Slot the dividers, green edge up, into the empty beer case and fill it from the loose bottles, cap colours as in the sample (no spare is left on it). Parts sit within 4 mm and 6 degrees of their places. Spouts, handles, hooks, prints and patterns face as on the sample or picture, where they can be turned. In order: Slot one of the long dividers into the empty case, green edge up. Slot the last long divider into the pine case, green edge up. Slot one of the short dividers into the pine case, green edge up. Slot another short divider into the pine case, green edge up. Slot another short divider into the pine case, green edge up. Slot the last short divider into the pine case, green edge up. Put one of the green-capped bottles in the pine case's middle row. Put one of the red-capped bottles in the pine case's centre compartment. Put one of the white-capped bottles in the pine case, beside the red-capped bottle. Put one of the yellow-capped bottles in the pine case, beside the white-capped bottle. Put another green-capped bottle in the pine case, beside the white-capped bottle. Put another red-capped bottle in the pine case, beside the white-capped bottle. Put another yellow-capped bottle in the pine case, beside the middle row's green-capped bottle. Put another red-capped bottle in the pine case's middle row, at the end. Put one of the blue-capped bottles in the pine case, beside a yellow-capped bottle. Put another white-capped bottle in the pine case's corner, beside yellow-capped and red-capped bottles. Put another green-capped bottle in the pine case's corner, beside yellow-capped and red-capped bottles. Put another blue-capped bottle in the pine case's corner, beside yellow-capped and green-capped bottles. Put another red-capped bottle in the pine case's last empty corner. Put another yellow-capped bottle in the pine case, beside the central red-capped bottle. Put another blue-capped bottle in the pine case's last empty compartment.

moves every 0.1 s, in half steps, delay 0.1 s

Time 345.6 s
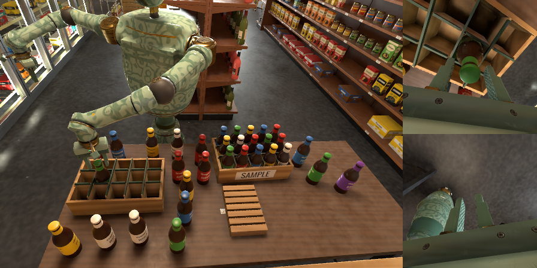C541 R275660527501600501429500571020e327585574 L404674394501600499406500467052e468596415

L576456519500516500500
L594486523503522500500
L601502526503526500500
L603506527501528498500
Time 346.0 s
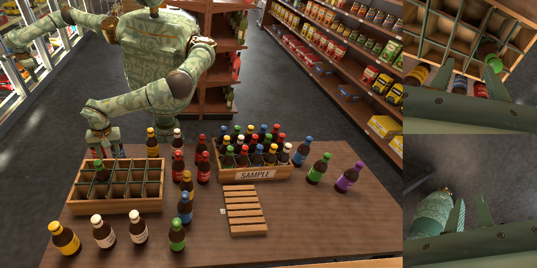C541 R275660527501600501429500571020e327585574 L419665398500600499402500478052e486586408

L604506526501528498500
L604506526501526498500e595490498
L605506529501526498500
L605506529501526498500
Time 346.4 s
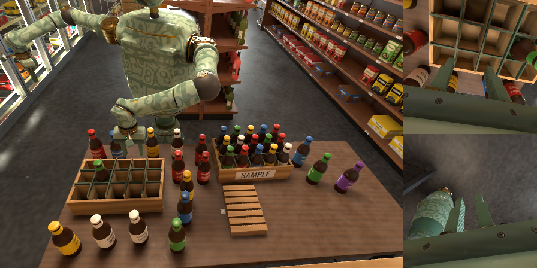C541 R275660527501600501429500571020e327585574 L441666404500600500400500498052e507584406

L604506526501528498500
L604506526500528497500
L603506527500526497500
L600506528501526498500
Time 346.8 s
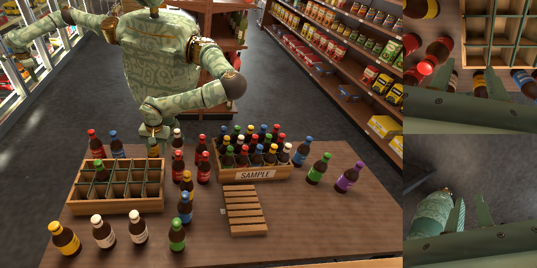C541 R275660527501600501429500571020e327585574 L463668410500600500402501518052e529585410

L584506523500522500500
L562506515501516498500
L534504509501508498500
hold
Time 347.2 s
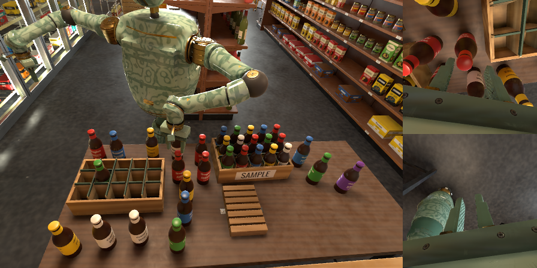C541 R275660527501600501429500571020e327585574 L480669415500600500406500534052e547587419

hold
hold
L501524498
L501548498
